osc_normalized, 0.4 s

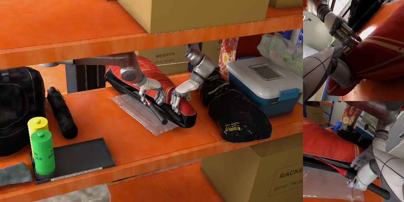R 639 -204 117, -6 9 -99, 39 92 6, 40, tips 14 23 134, 25 78 135, 7 79 135, -11 79 131. L 746 -127 86, 13 -15 -98, 30 95 -10, 19, tips 14 -25 135, 24 -63 134, 7 -56 138, -11 -65 132. Base. Camera 1605 -1269 1064, -56 62 -55, 72 69 5

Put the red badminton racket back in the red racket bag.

[-0.033, -0.264, 0.260, 0.000, 0.000, 0.000, 0.23, 0.000, 0.000, 0.000, 0.000, 0.000, 0.000, 0.000, 0.000, 0.000, 0.000, 0.000, 0.000, -0.001, -0.002, -0.069, 0.000, 0.000, 0.000, 0.71, -0.005, 0.029, 0.009, 0.000, -0.014, 0.000, 0.001, -0.010, 0.005, 0.000, 0.000, 0.000, 0.000, 0.000, 0.000]
